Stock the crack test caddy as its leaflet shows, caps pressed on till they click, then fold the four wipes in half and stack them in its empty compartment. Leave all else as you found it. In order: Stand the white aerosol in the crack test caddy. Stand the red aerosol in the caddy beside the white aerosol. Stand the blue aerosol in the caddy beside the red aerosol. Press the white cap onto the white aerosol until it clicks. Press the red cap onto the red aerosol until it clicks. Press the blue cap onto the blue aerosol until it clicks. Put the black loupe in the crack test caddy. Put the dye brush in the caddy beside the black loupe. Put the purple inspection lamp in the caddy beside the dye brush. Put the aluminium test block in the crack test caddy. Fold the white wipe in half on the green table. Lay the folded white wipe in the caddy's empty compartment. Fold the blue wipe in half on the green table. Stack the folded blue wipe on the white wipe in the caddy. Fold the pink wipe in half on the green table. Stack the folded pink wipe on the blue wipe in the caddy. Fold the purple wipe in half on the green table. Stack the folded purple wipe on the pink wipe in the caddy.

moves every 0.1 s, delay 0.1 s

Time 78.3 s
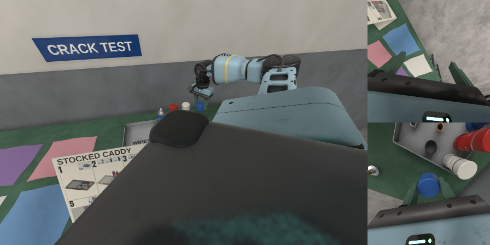C541 R519613414500600500419500559049e570543359 L355547228500600501454501411110e391526168 E437541

R449496505
R448499506
R448500507
R449501507e454511511
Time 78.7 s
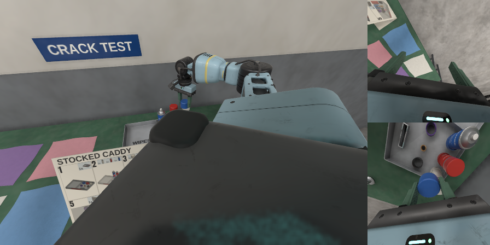C541 R496611416500600500419500559049e554550366 L355547228500600501454501411110e391526168 E437541

R449500507
R451500506
R456501506
R466505505
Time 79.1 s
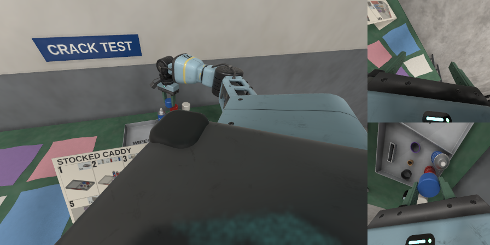C541 R475611418500600500419500559049e534554369 L355547228500600501454501411110e391526168 E437541

R478510503
R490514501
R497514501
R500509501
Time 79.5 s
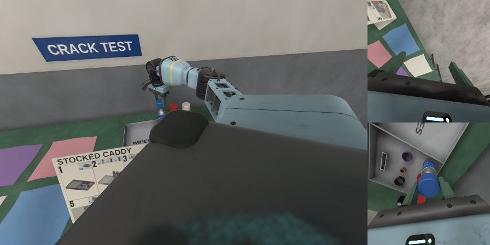C541 R464615420500600500419500559049e522556369 L355547228500600501454501411110e391526168 E437541

R501503500
hold
hold
R500505500
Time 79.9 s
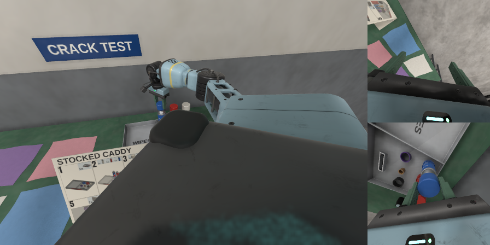C541 R464617420500600500419500559049e521557368 L355547228500600501454501411110e391526168 E437541

R500511500
R500513499
R500511499
R499508500
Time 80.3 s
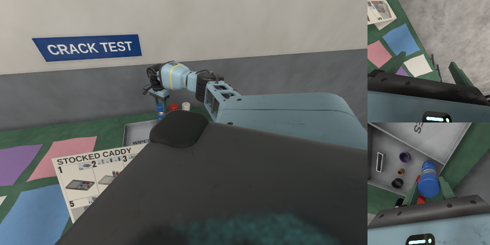C541 R464620420500600500419500559049e521558368 L355547228500600501454501411110e391526168 E437541

R499506500
R500506500
R500507500
R500507500
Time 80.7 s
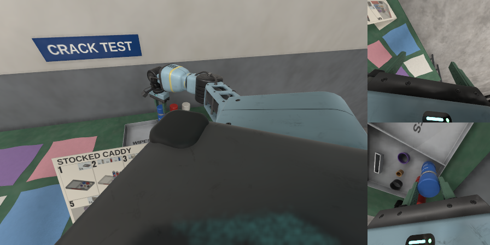C541 R464624420500600500419500559049e520560368 L355547228500600501454501411110e391526168 E437541

R500506500
R500509499
R500512499
R500514500
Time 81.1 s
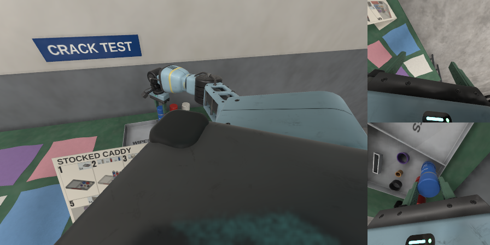C541 R464625420500600501419499559049e520560368 L355547228500600501454501411110e391526169 E437541

R500516500499500500500
hold
R499511500
hold
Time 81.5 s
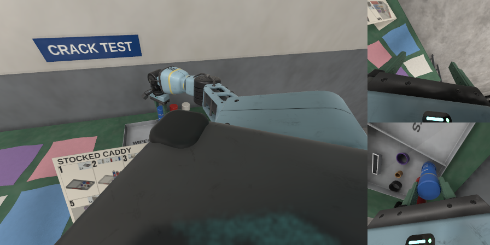C541 R464627420500600500419500559050e519561368 L355547228500600501454501411110e391526169 E437541

hold
R500505500
R500502500
R500499500
